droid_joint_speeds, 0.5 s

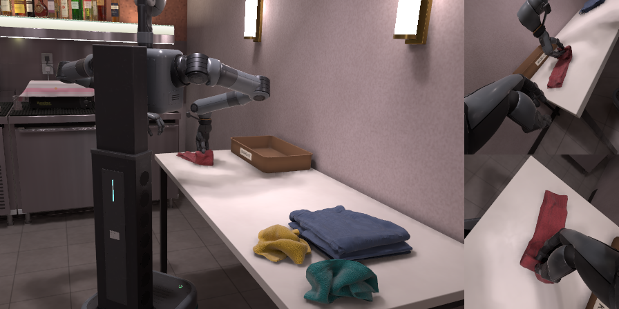R joints 59 55 -88 124 64 -74 44, 365 -106 865, -49 -42 -76, 58 50 -64, 2, tips 17 37 122, 24 56 124, 6 57 124, -13 52 121. L joints 15 81 -38 117 115 -40 -62, 453 228 904, 6 -19 -98, -28 94 -20, 28, tips 17 -25 124, 26 -69 125, 6 -69 124, -15 -69 121. Torso joints 725. Base. Camera -1388 -1015 1367, 89 38 -25, 40 -91 4

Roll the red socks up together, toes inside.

[0.07, -0.44, -0.04, -0.60, 0.46, -0.35, -0.18, 1.00, 0.000, 0.000, 0.000, 0.000, 0.000, 0.000, 0.000, 0.000, 0.000, 0.000, 0.000, 0.000, 0.00, 0.00, 0.00, 0.00, 0.00, 0.00, 0.00, 0.71, 0.000, 0.000, 0.000, 0.000, 0.000, 0.000, 0.000, 0.000, 0.000, 0.000, 0.000, 0.000, 0.000, 0.000, 0.000, 0.000]
